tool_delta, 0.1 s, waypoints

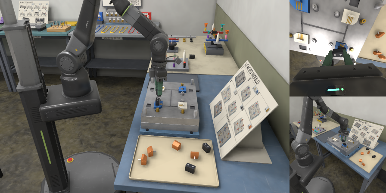R 56 529 998, -1 100 -1, 20 0 -98, 33. Base. Camera 687, -1 49 87, 100 2 0

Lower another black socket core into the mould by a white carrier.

R522426510500500519489 B500500500
